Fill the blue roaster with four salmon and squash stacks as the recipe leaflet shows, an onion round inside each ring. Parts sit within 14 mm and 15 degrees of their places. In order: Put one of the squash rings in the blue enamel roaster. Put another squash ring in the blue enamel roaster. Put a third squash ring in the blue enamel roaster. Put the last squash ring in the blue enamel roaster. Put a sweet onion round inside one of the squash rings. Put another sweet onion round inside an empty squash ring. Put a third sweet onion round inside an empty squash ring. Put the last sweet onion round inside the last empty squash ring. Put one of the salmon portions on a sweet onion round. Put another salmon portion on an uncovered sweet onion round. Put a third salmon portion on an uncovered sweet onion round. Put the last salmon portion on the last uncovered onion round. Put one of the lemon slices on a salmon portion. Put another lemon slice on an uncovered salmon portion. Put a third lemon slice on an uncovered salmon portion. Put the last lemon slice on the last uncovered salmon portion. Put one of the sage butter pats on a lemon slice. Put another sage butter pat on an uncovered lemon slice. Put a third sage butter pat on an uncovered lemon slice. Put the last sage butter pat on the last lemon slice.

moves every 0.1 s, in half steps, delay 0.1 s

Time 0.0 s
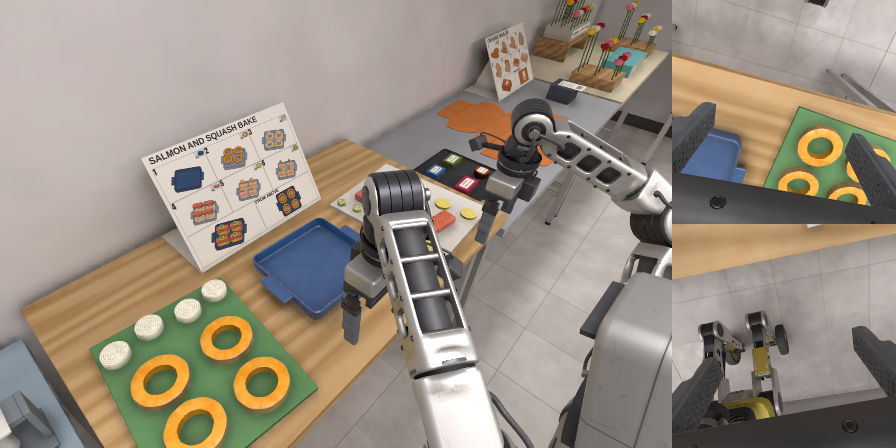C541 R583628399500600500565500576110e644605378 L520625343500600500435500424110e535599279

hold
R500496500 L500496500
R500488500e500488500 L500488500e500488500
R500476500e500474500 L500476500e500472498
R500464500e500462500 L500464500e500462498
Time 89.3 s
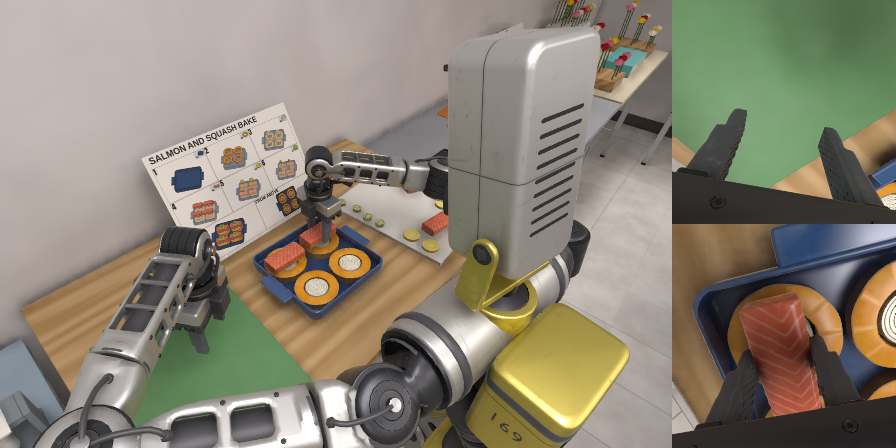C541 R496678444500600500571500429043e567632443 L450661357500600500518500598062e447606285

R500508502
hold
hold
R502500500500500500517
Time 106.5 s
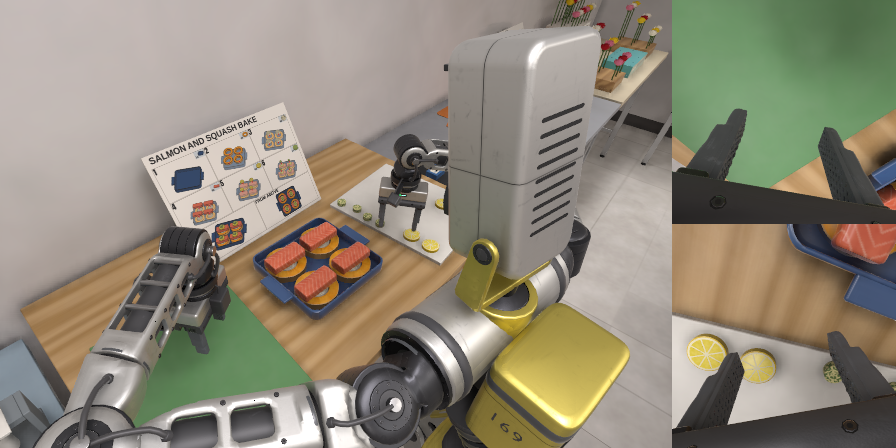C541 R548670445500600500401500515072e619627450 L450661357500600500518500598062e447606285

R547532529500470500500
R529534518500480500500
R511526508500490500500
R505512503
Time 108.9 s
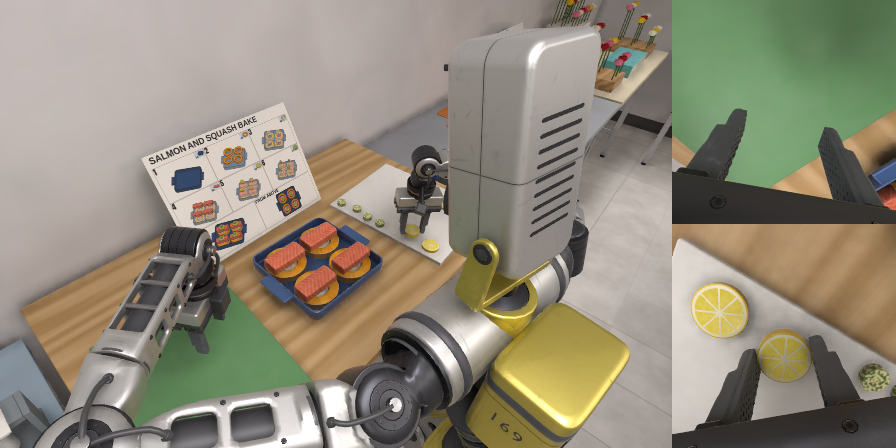C541 R557678452500600501400500492042e630630446 L450661357500600500518500598062e447606285

R428448476e421484524
R411468471
R402486468
R402494466
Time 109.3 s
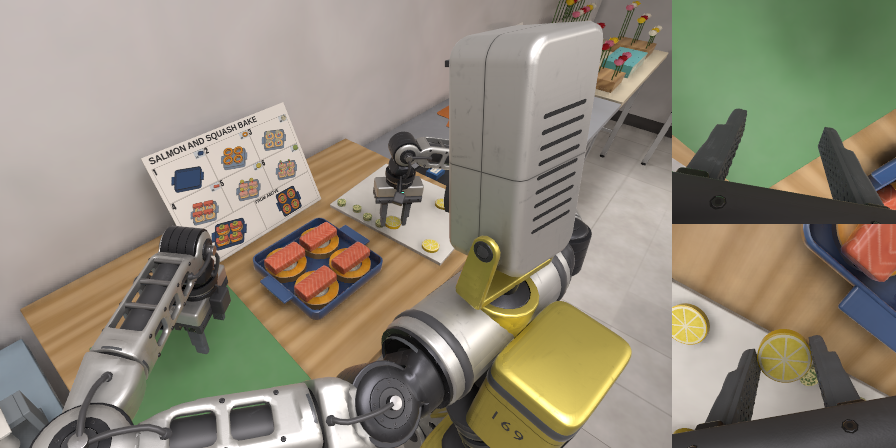C541 R541669446500600500400500492042e614627451 L450661357500600500518500598062e446606285

R400498466
R400500466
R400500468
R400500468
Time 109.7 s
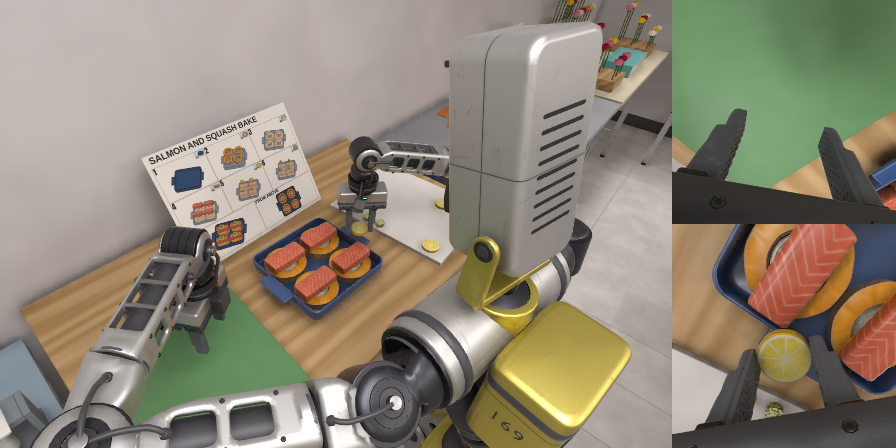C541 R519669439501600500400501492042e591627451 L450661357500600500518500598062e446606285

R402500466
R402500468
R400502468
R400504468
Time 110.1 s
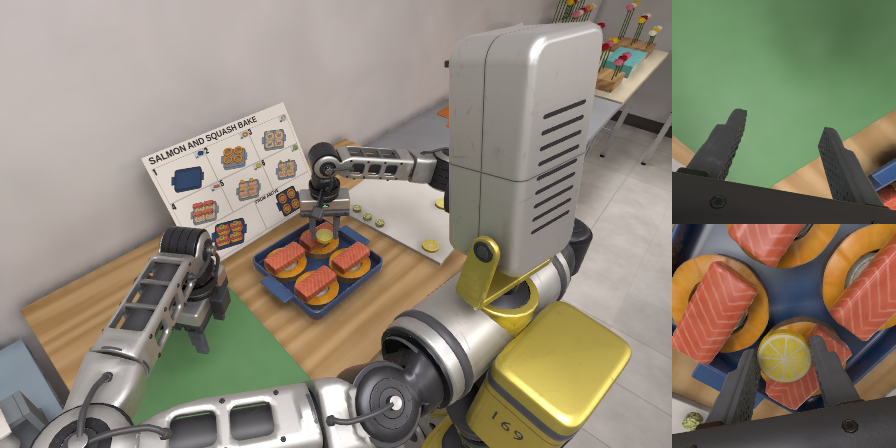C541 R497669431501600500400501492042e569626444 L450661357500600500518500598062e446606285

R408508469
R419512474
R445522484
R471528494
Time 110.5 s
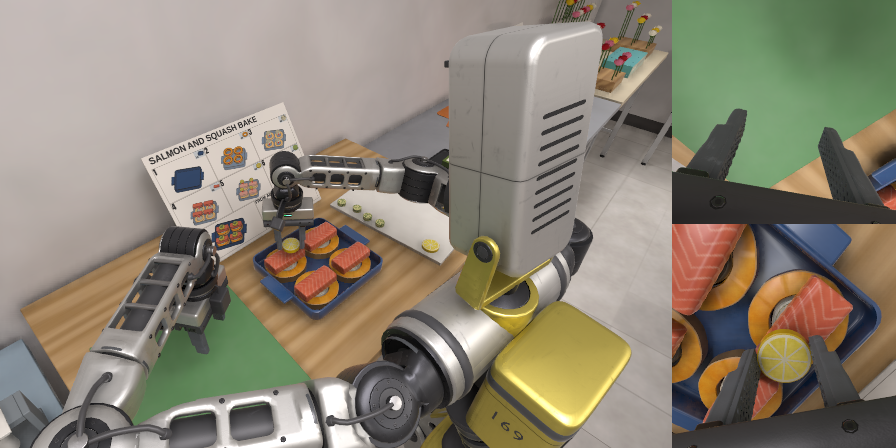C541 R478671425501600500400501492042e551624432 L449661357500600500518500598062e446606285

R490524499
R498514500
hold
hold
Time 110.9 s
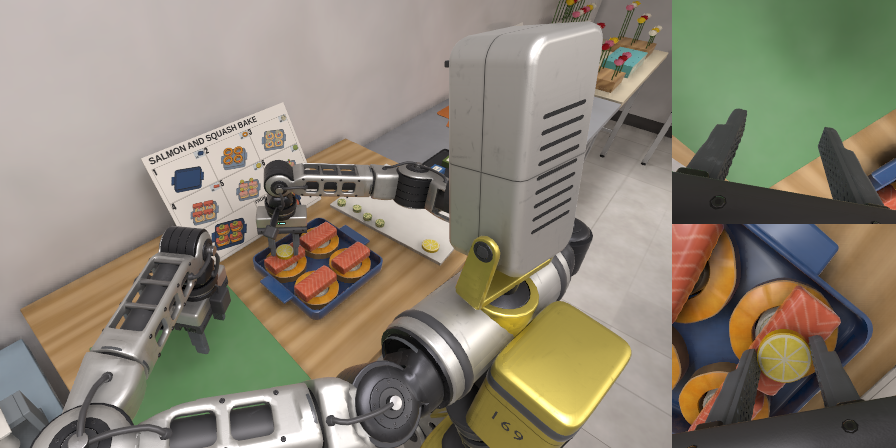C541 R476675424500600500400500492042e548626428 L450661357500600500518500598062e446606285

hold
R500500500500500500516
hold
hold
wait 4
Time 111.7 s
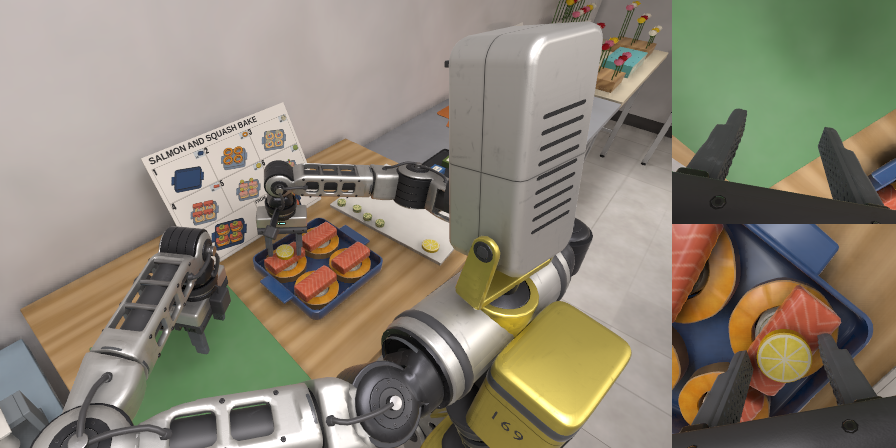C541 R476675424500600500400500492058e548626428 L450661357500600500518500598062e446606285

hold
R502490502
R508470501
R531460506
R567466514
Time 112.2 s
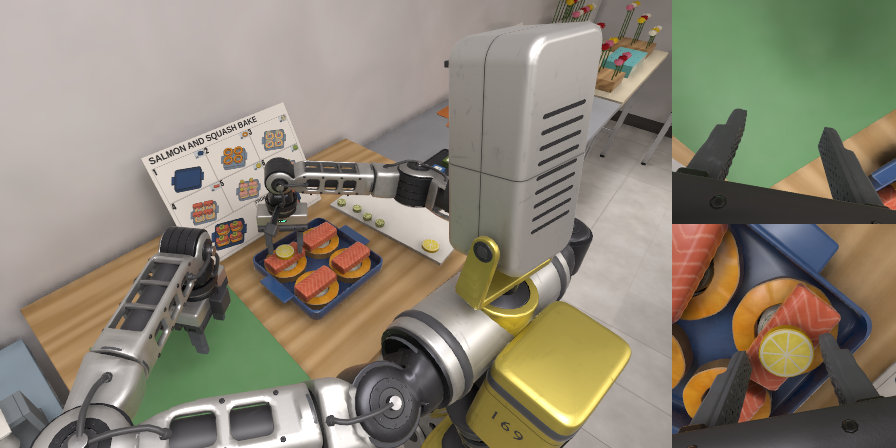C541 R477672424500600500400500492058e548625429 L449661357500600500518500598062e446606285

R594478520
R608488520
R610496520500500498514
R612498520e606490549
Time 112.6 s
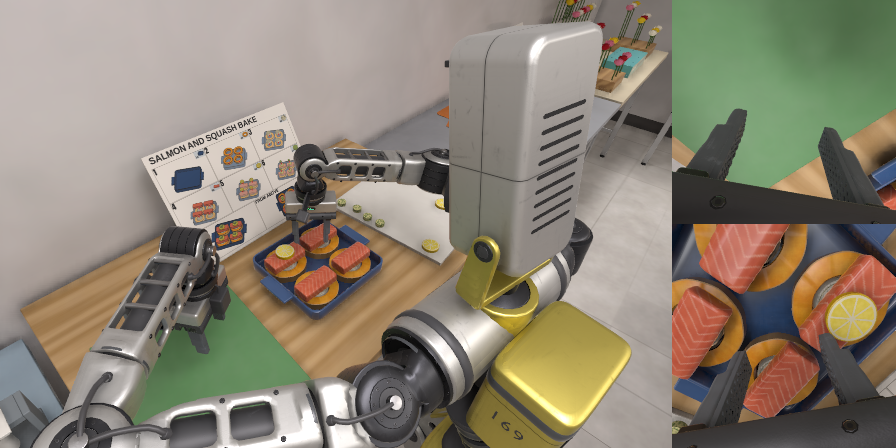C541 R495667428499600501400499492058e565625442 L450661357500600500518500598062e446606285

R612500520498500498500e609486540
R612500520e605492529
R610500520
R610500520
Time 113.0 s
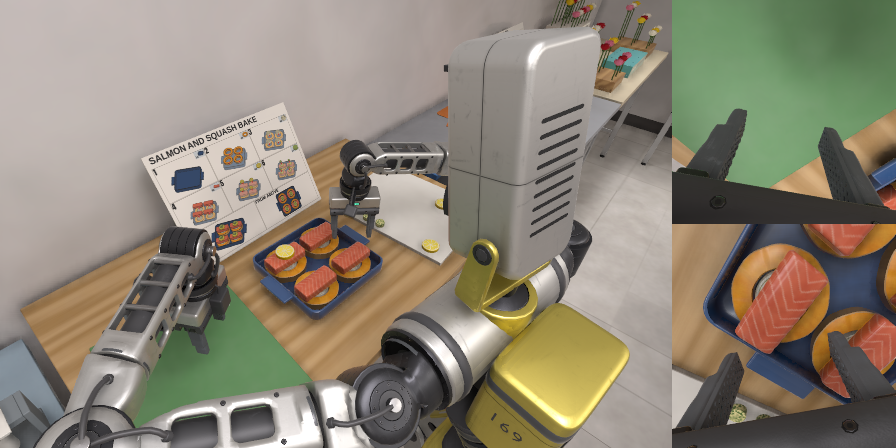C541 R516666432500600501400500492072e588623451 L450661357500600500518500598062e447607285

R612502520
R612502520
R610504520
R610510520
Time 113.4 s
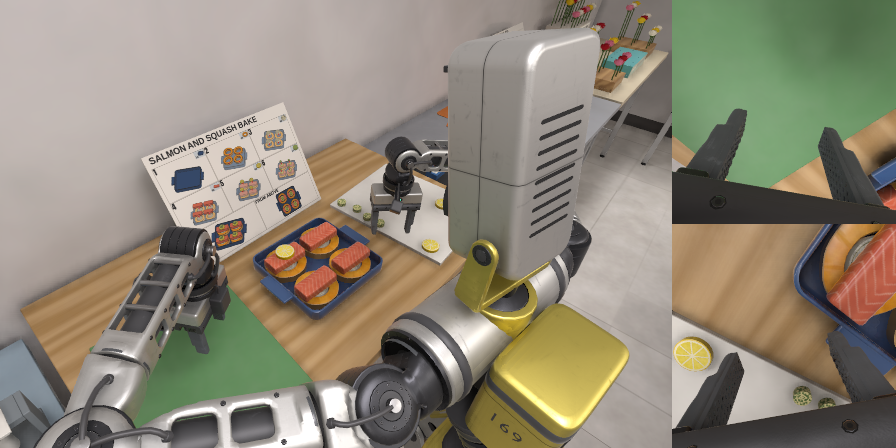C541 R543666437500600501400500492072e613624451 L450661357500600500518500598062e447607285

R602522519
R585538516
R560544511
R531542507
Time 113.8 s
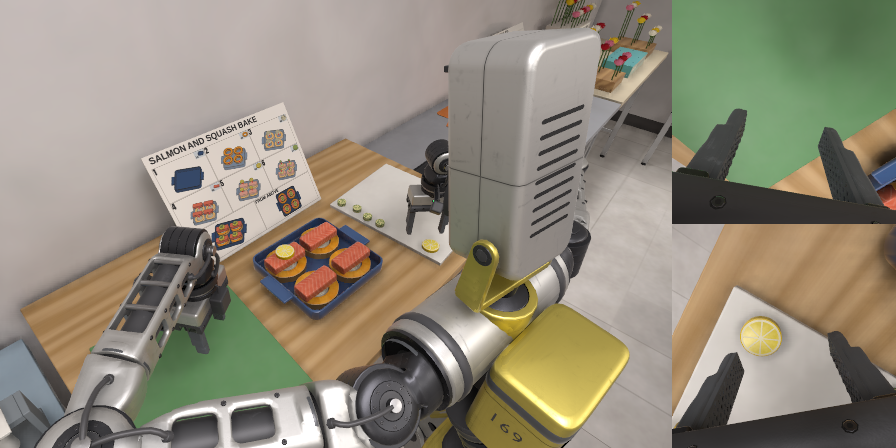C541 R565671441500600500400500492072e637624444 L450661357500600500518500598062e447607285

R512528502
R504512501
hold
hold
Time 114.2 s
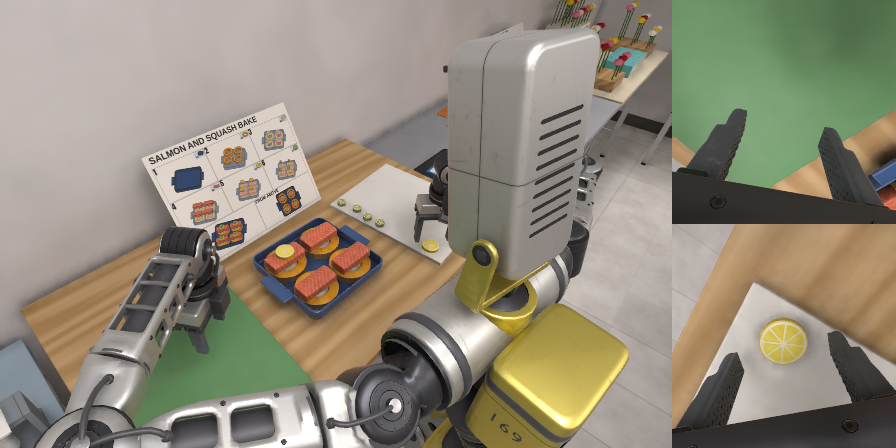C541 R570677442500600500400500492072e642625441 L449661357500600500518500598062e447607285

R500512500
R500524500
R500528502
R500526502
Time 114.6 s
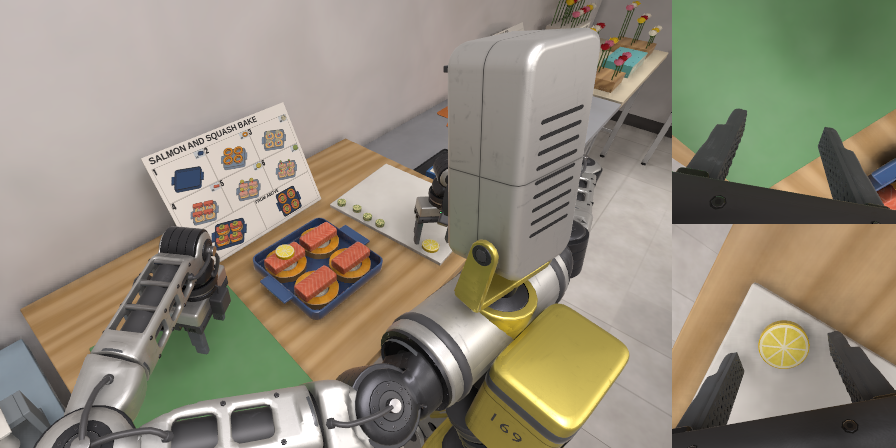C541 R570679442500600500400500492072e642626441 L450661357500600500518500598062e447607285

R500518500
R500510500
R500506500
hold
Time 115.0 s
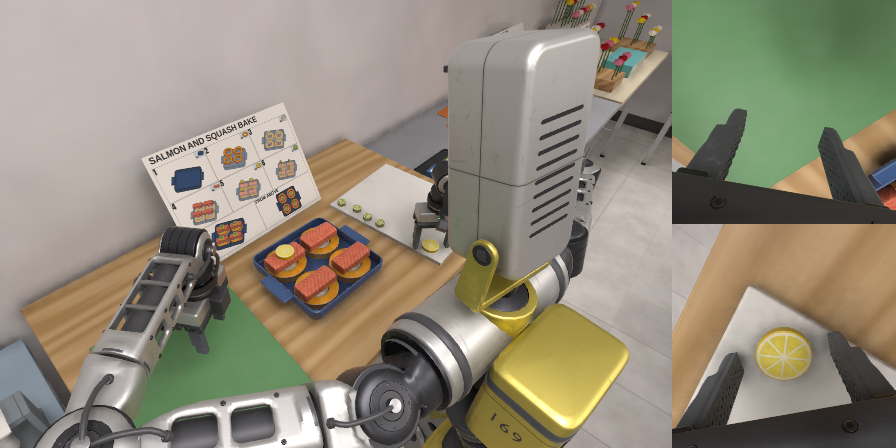C541 R570684442500600500400500492072e642627441 L450661357500600500518500598062e447607285

hold
R500500500500500500466
hold
hold
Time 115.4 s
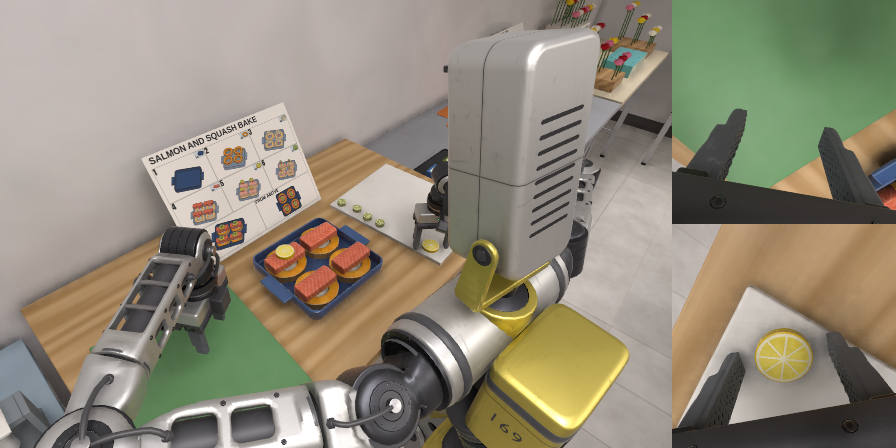C541 R570685442500600500400500492055e642627441 L450661357500600500518500598062e447607285

hold
R500496500
R500480498
R494462499
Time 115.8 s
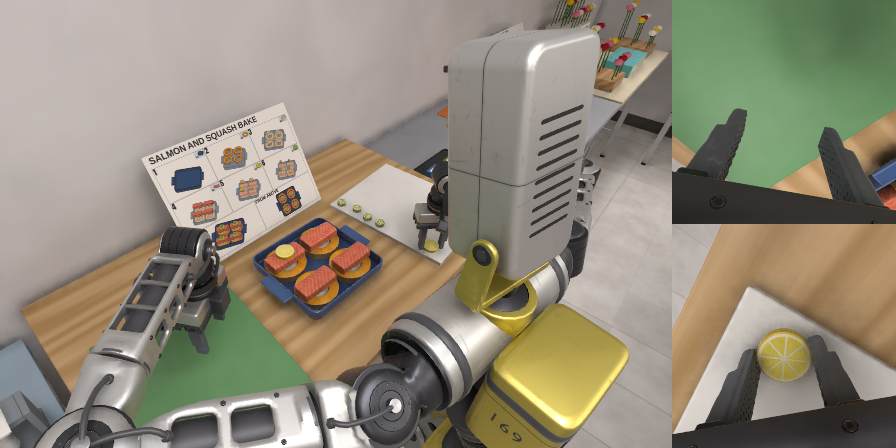C541 R570684442500600500400500492042e642627441 L450661357500600500518500598062e447607285

R476444502
R452436503e452484529
R426448503
R408466504
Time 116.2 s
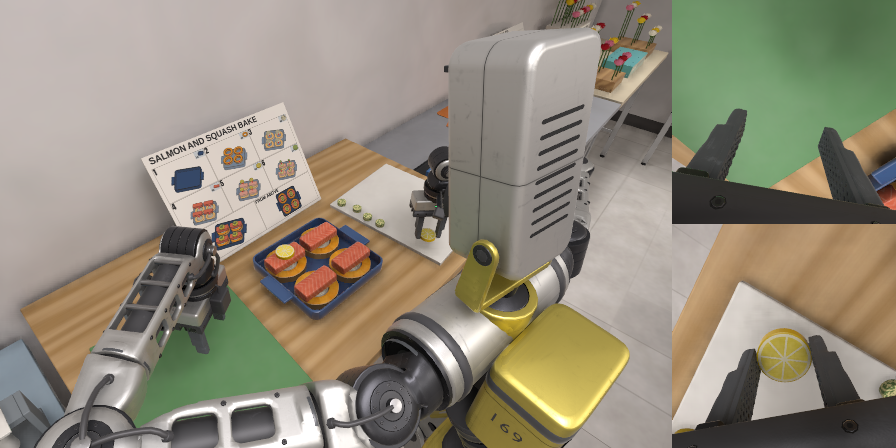C541 R564673442500600500400500492042e636625444 L450660357500600500518500598062e447607285

R399484503
R397494503
R397498503
R397500503
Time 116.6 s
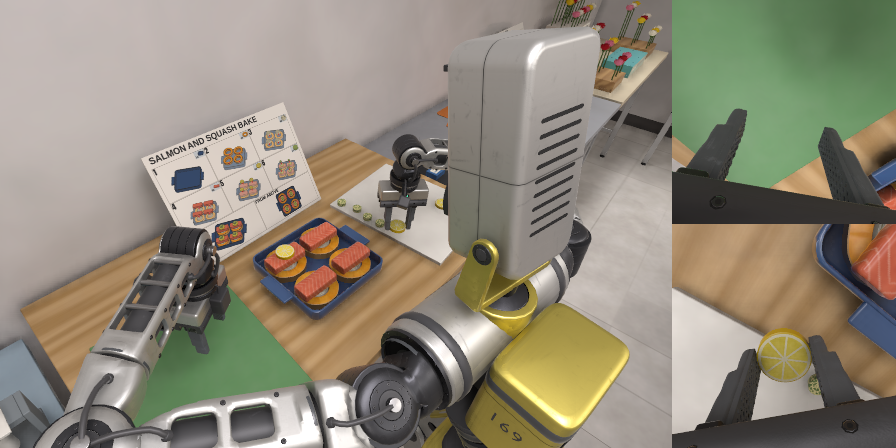C541 R543668443501600500400501492042e613625451 L450661357500600500518500598062e447606285

R397502503
R398502505
R398502505
R398504505
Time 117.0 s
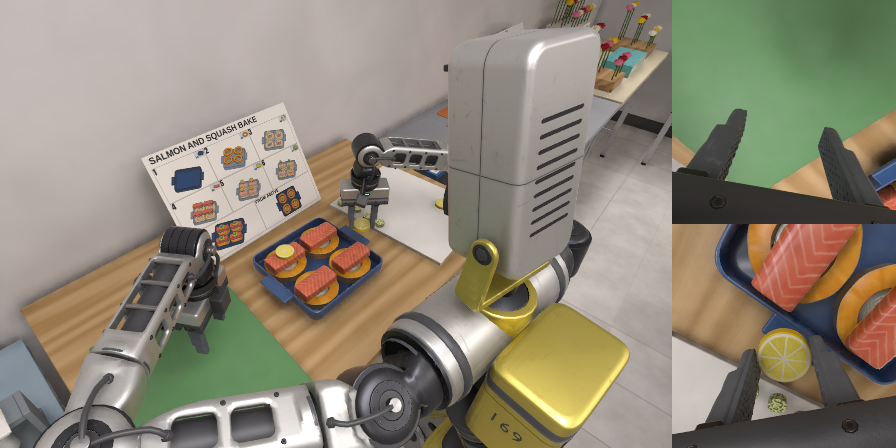C541 R520669443501600500400501492042e591625451 L450661357500600500518500598062e447606285

R404508504
R416514504
R444522504
R472528504
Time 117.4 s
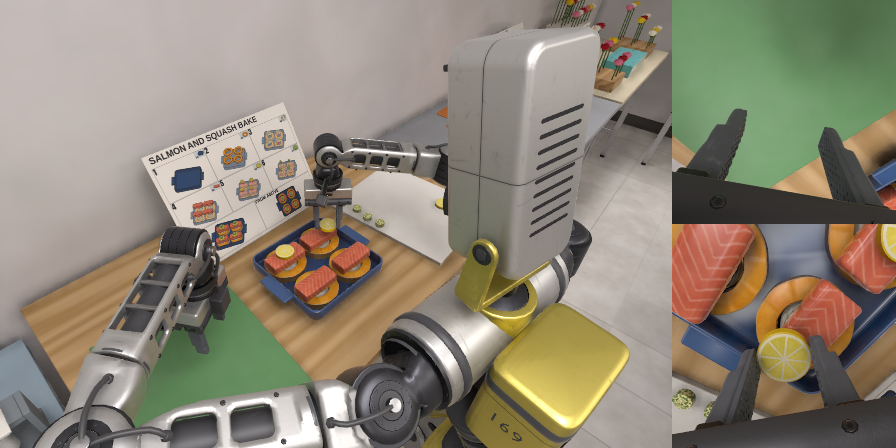C541 R500670444501600500400501492042e571624445 L449661357500600500518500598062e447606285

R490524503
R498514500
R500506500
hold
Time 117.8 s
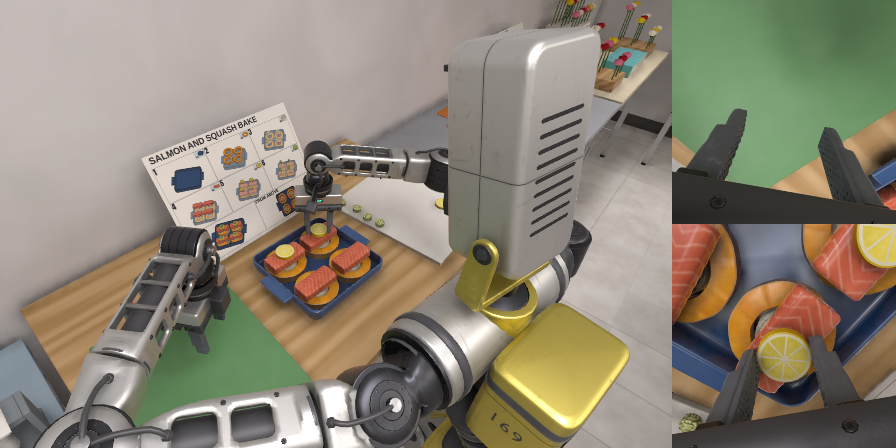C541 R496675444500600500400500492042e567626444 L450661357500600500518500598062e447606285

hold
R500500502500500500516
hold
R500500500
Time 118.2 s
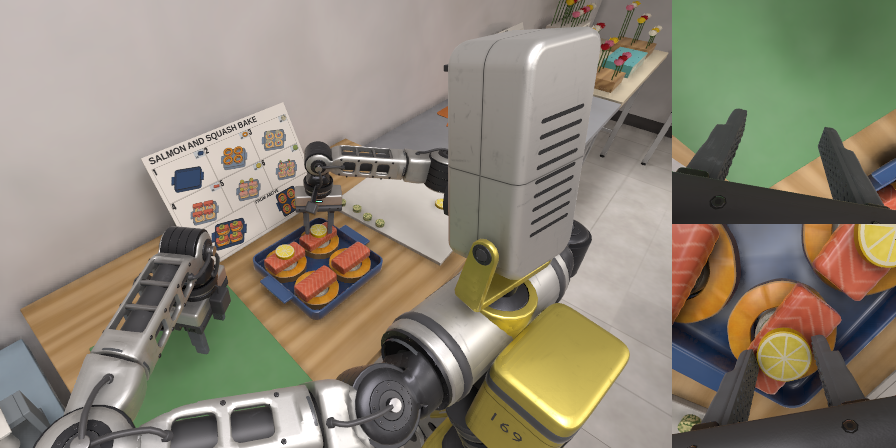C541 R496675444500600500400500492058e568626444 L450661357500600500518500598062e447606285

hold
R500498500
R504482501
R513464504
R539462518
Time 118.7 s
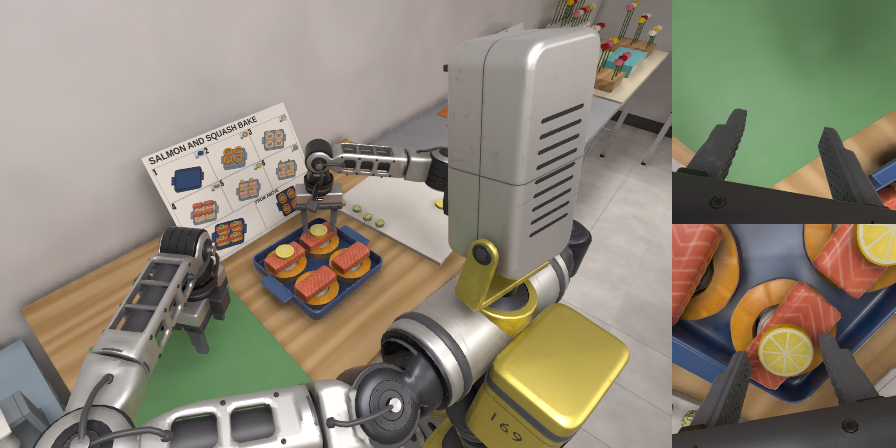C541 R496672445500600500400500492058e568625444 L449661357500600500518500598062e447606285

R569472532
R589482541
R594490545500500500514
R596496544
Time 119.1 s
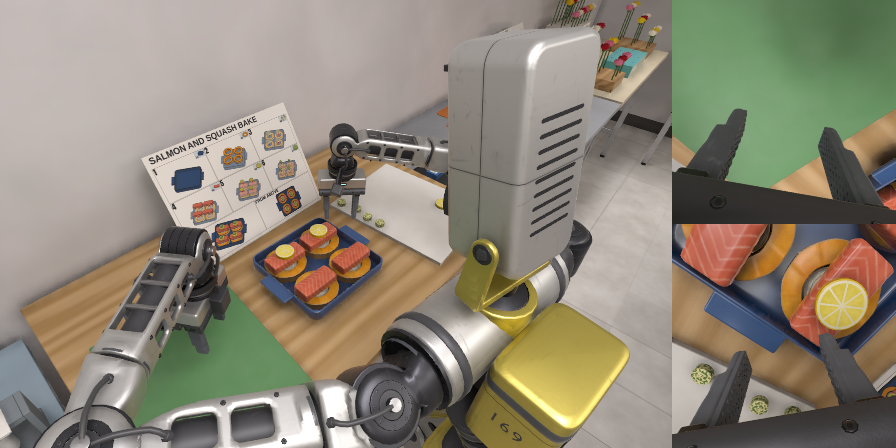C541 R509667451500600500400500492058e581623449 L450661357500600500518500598062e447607285

R596500544
R596500544
R596500544
R596500544
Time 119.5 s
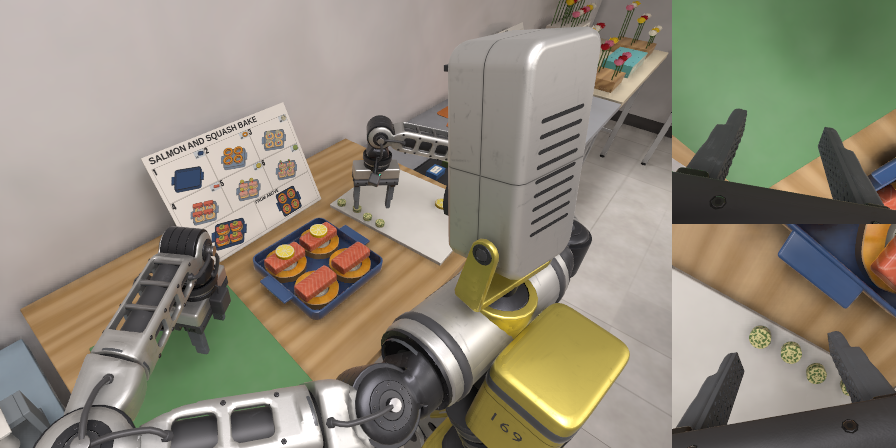C541 R533666462500600500400500492072e601624452 L450661357500600500518500598062e447607285

R596500544
R594500545
R594500545
R596502544
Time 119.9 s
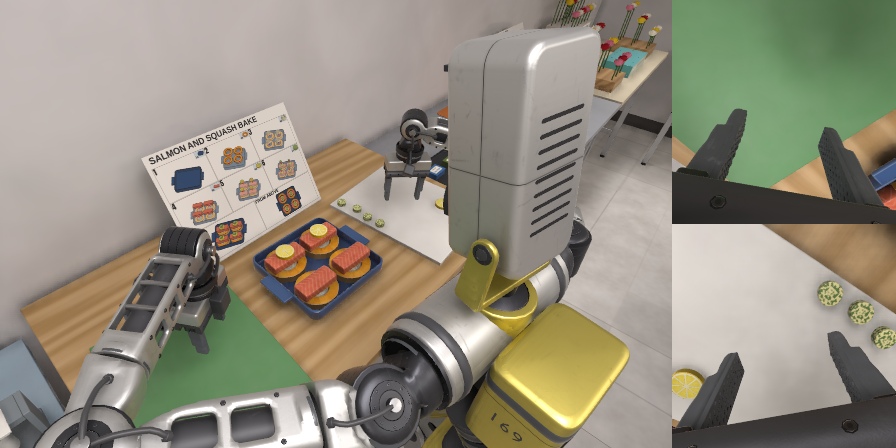C541 R554666472500600500400500492072e620624450 L450661357500600500518500598062e447607285

R596502544
R594508545
R591516543
R578530535
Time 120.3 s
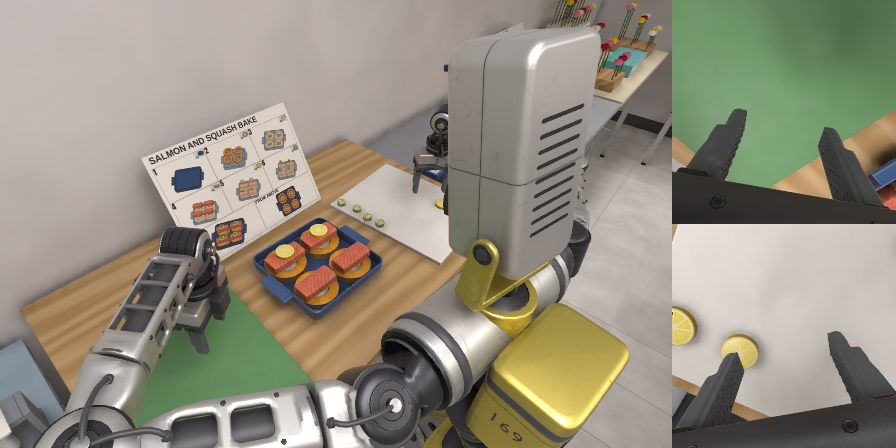C541 R575668482500600500400500492072e634623445 L450661357500600500518500598062e447607285

R561542527
R537542517
R515534508
R505520503
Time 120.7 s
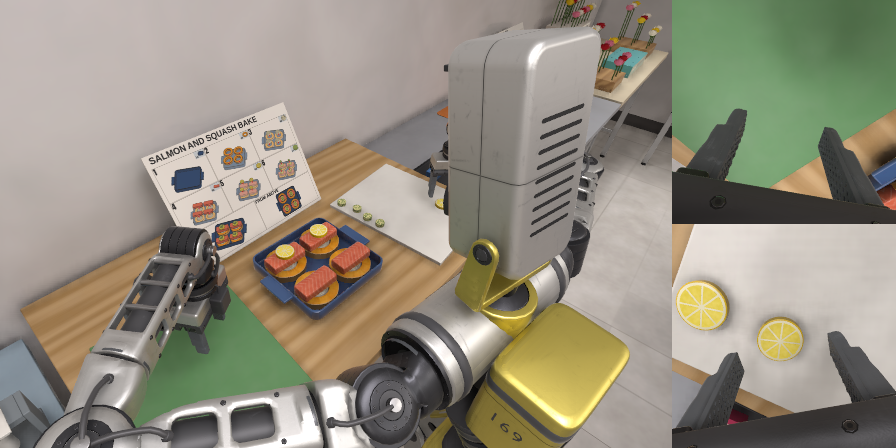C541 R586676487500600500400500492072e642624441 L450661357500600500518500598062e447606285

hold
hold
hold
R500512500
R502524500e502496500
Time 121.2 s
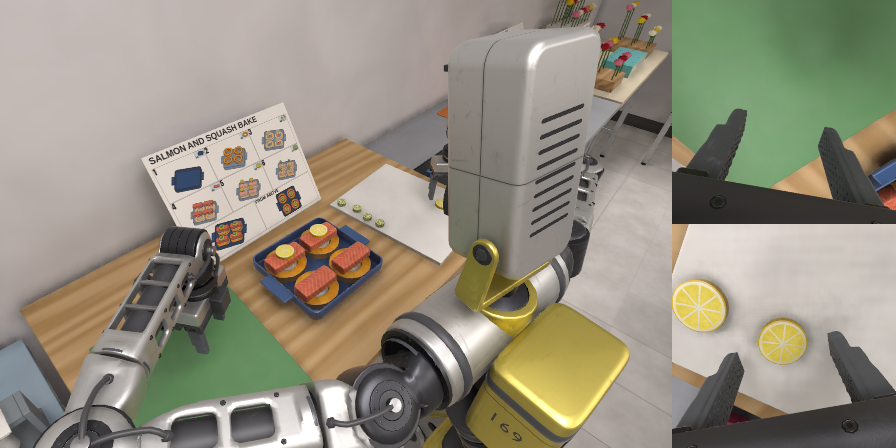C541 R587678487500600500400500492072e642625441 L450661357500600500518500598062e447606285

R502528500
R500522500
R500518500
R500512500
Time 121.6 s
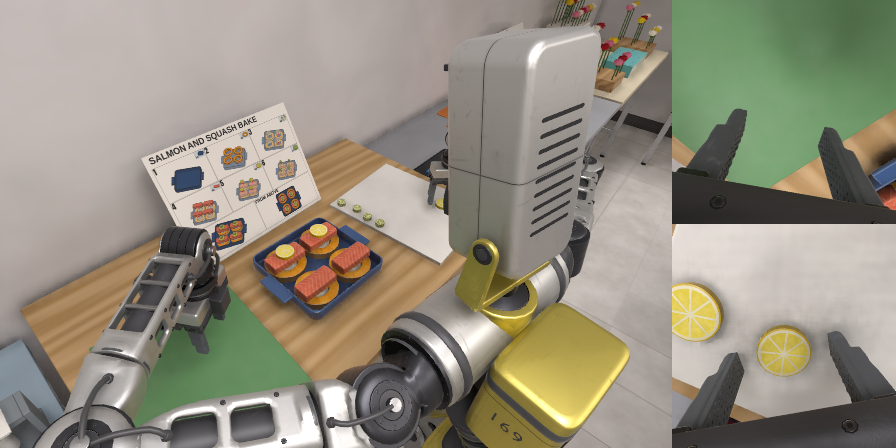C541 R587683487500600500400500492072e642625441 L450661357500600500518500598062e447606285

hold
hold
R500500500498500500466
hold
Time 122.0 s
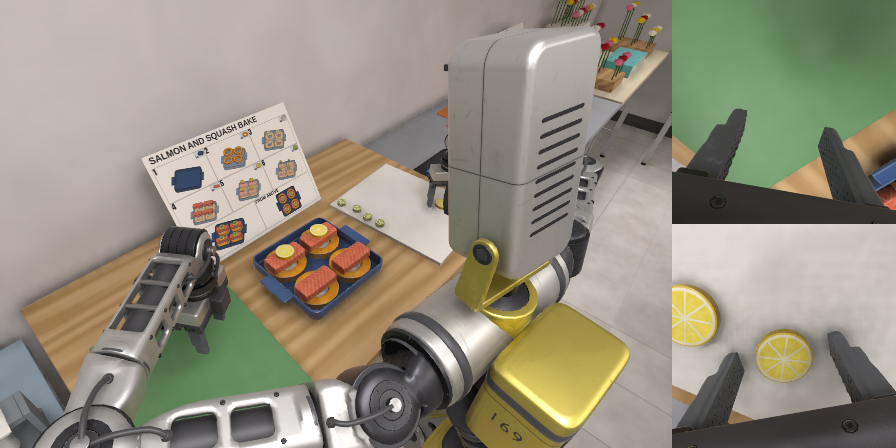C541 R587684487500600500400500492072e642625441 L450661357500600500518500598062e447606285

R500500502500500500500
hold
R500496500
R498480498
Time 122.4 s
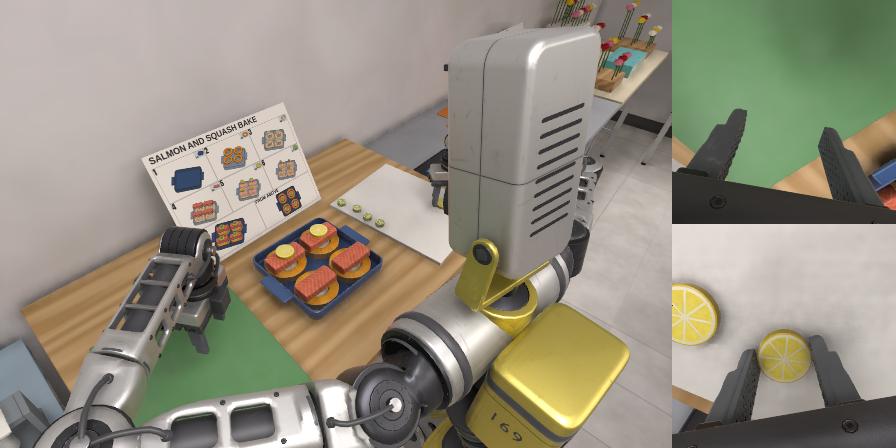C541 R587684487500600500400500492043e642625441 L450661357500600500518500598062e447606285

R495460497
R481442483
R462436465
R442448448
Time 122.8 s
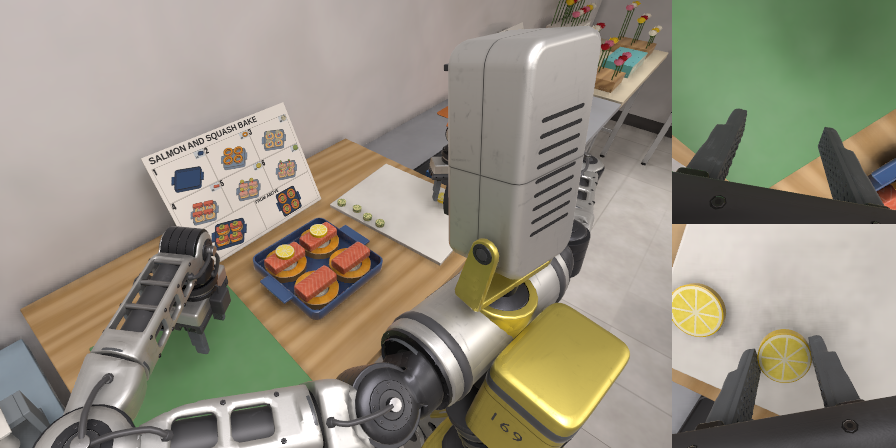C541 R585677486500600500400500492042e642624441 L450661357500600500518500598062e447606285

R430468436
R423484433
R423494431
R421500429
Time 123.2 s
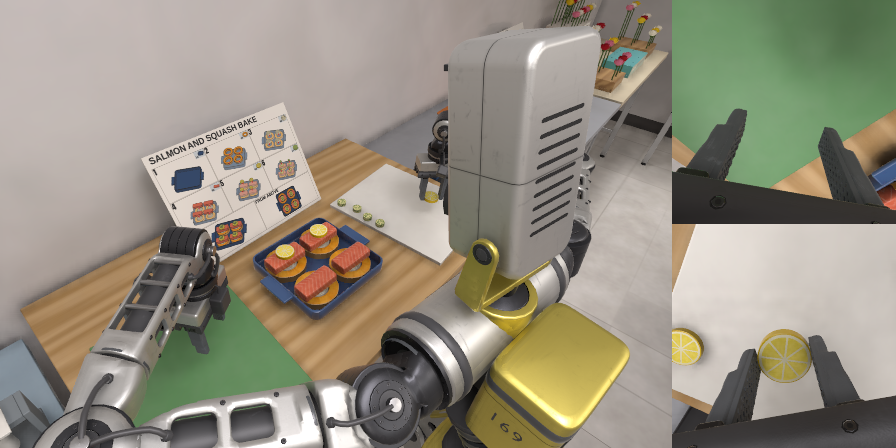C541 R571668473500600500400500492042e636623444 L450661357500600500518500598062e447606285

R421500429e447502522
R421500429e439496523
R423500429e434500520
R423500429e424506517
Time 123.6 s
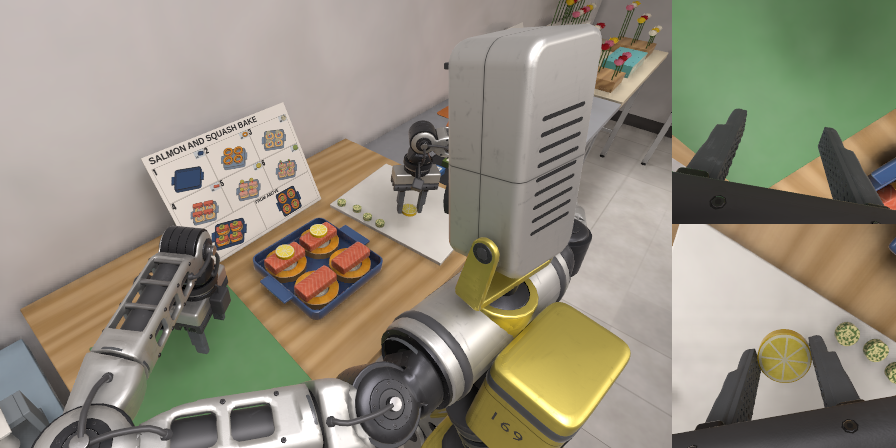C541 R553668457500600500400500492042e624623449 L450661357500600500518500598062e447607285

R421500431e417502514
R423502431e417502510
R423500431
R421498429
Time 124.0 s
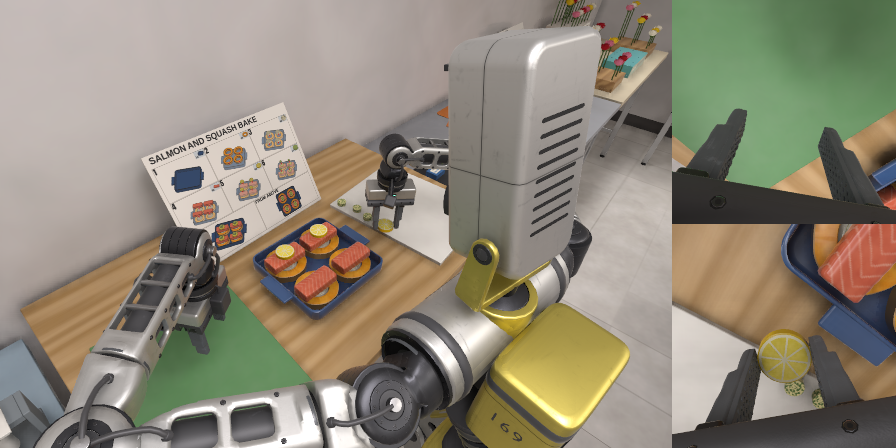C541 R536669441500600500400500492042e606624452 L450661357500600500518500598062e447607285

R421500429
R423500429
R423500429
R421502431
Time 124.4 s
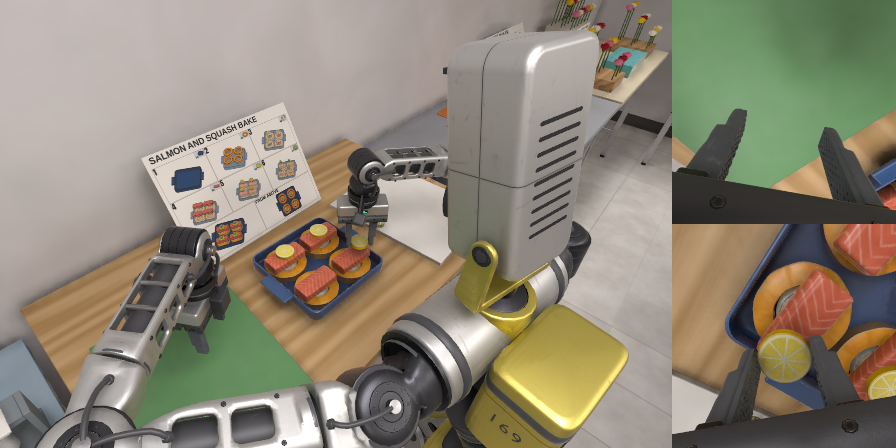C541 R519668425501600500400501492042e585624450 L449661357500600500518500598062e447607285

R421504431
R428506434
R437512443
R458522462
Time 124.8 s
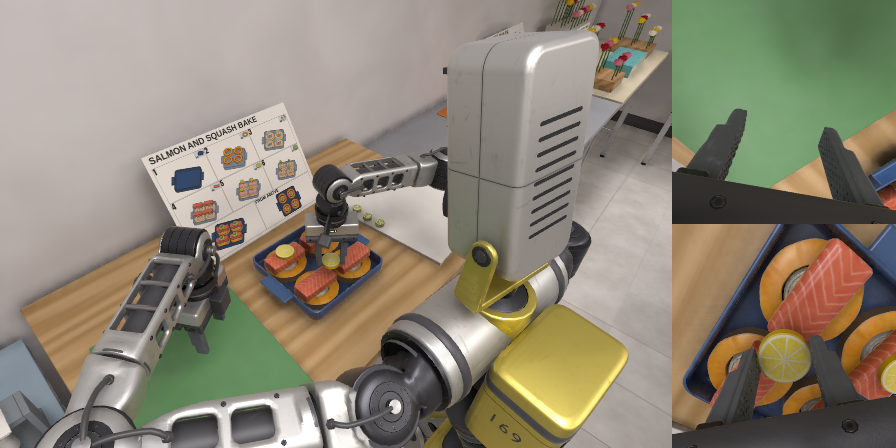C541 R504669412501600500400501492042e565624443 L449661357500600500518500598062e447607285

R477528481
R491522493
R500514498
hold
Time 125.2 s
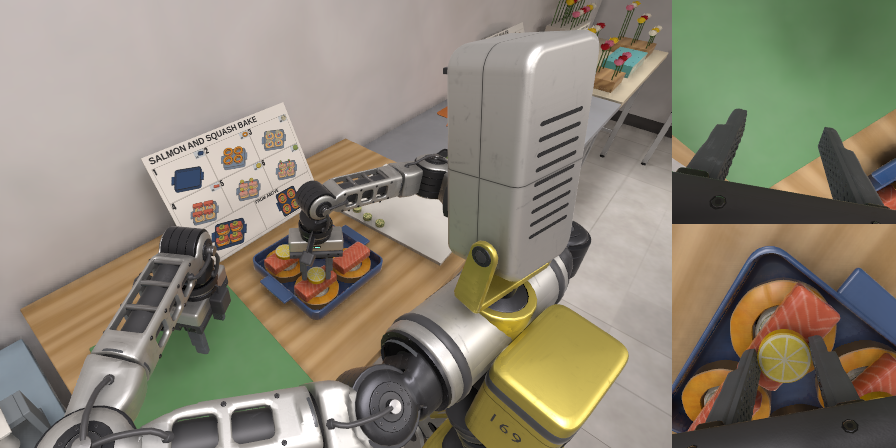C541 R496674404500600500400500492042e559626438 L450661357500600500518500598062e447607285

hold
hold
R500500500500500500516
hold
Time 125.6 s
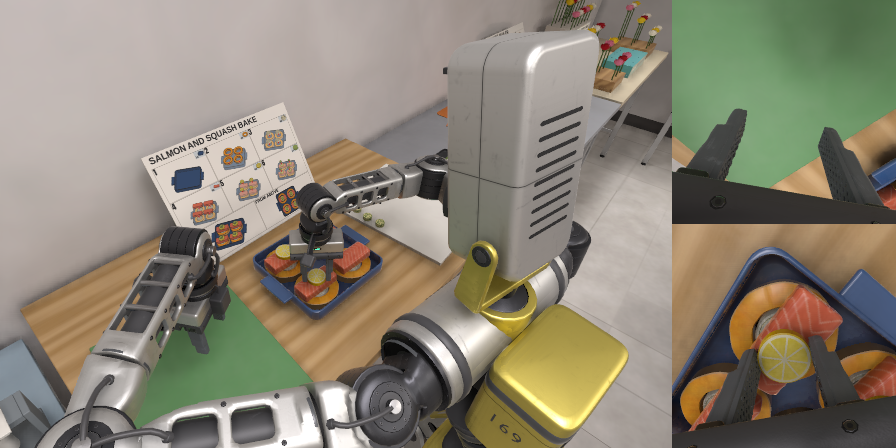C541 R496675404500600500400500492042e559627438 L450661357500600500518500598062e447607285

hold
hold
R502490502
R505470505
R525462517
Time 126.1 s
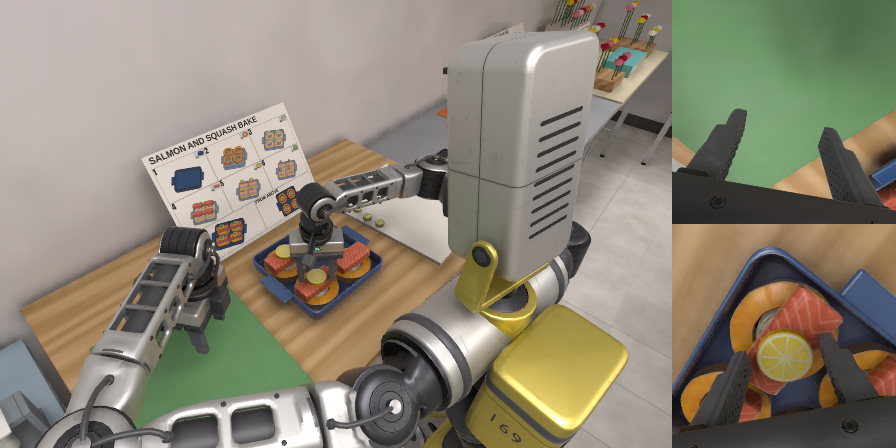C541 R496674404500600500400500492058e559626439 L449661357500600500518500598062e447607285

R556468536
R578476551
R587486558
R590494560500500500514
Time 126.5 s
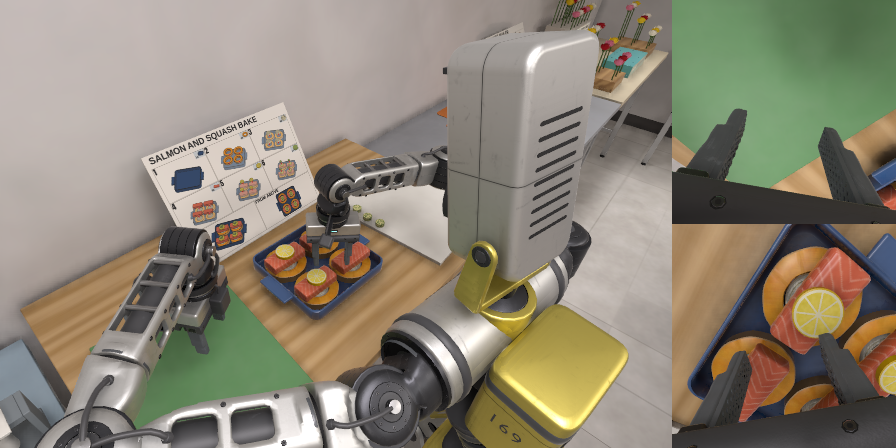C541 R507667412500600500400500492058e570623445 L450661357500600500518500598062e447607285

R592500561
R592502561500500498500
R592500559
R590500560
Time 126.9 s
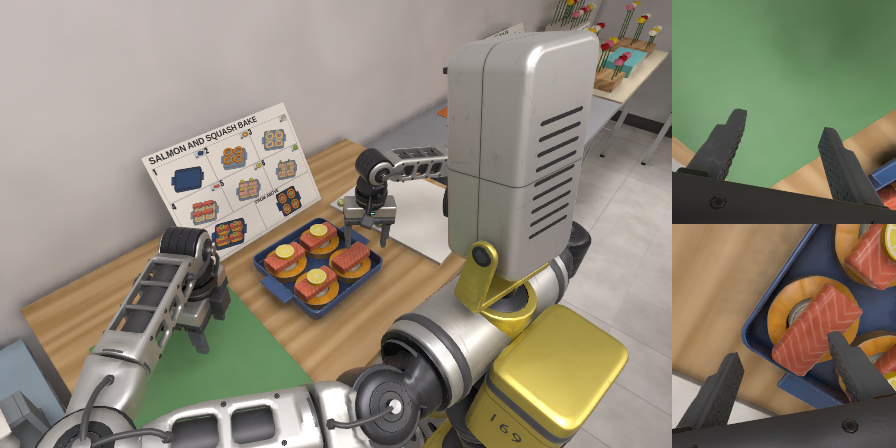C541 R527666425499600500400499492072e593624452 L450661357500600500518500598062e447607285

R590500561
R592500561
R592500559e606490478
R590500560
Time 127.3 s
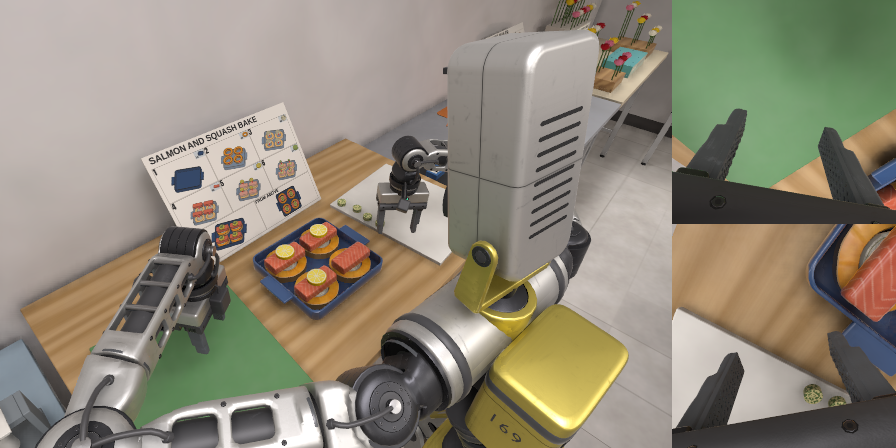C541 R547666439500600500400500492072e617625451 L450661357500600500518500598062e447607285

R590500560
R592502561
R590500561
R590500560
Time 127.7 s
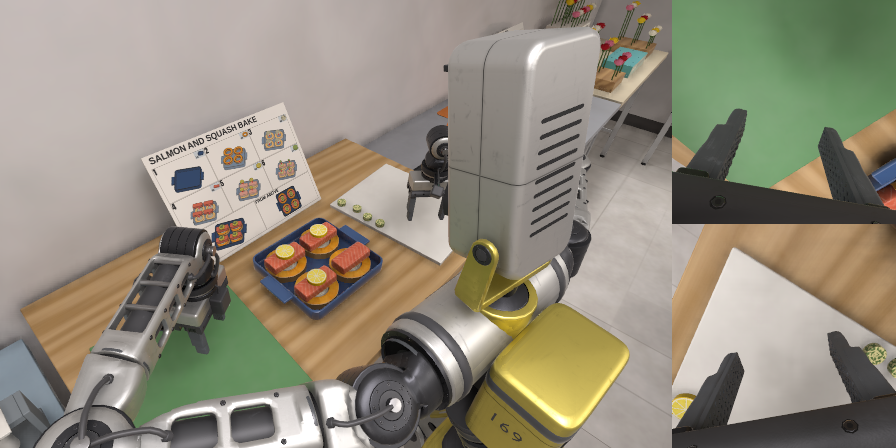C541 R564666450500600500400500492072e638623443 L450661357500600500518500598062e447607285

R592500559
R592504559
R590510560
R581522555
